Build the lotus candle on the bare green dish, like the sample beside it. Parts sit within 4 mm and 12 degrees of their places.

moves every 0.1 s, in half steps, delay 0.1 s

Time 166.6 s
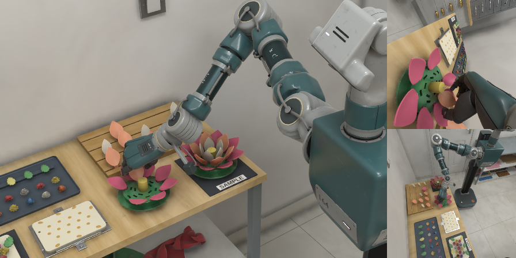C535 R452741556473580554409498458030t515516624i515577626m506544574r490540566l479539559e538651583

R503466499
R505470504498500499500
R507478518491498496500t500499500i500501500
R514486539484496493500
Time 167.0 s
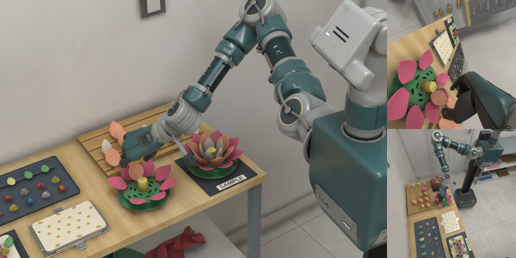C535 R452736557474581553409498458030t515516624i515577626m506544574r490540566l479540559e541647582

R523492562474494489500
R530494585465492485500
R531492599460492482500
R529490602460490482500e439434451
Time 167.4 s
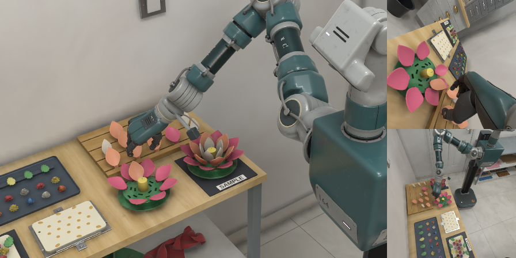C535 R457734572481592533412498453031t515515624i515578626m506544574r490540566l479540559e545630575

R526494590464490482500e432476470
R524502570470492484500e442508492
R517506545479494488500e459522504
R510506522490496493500
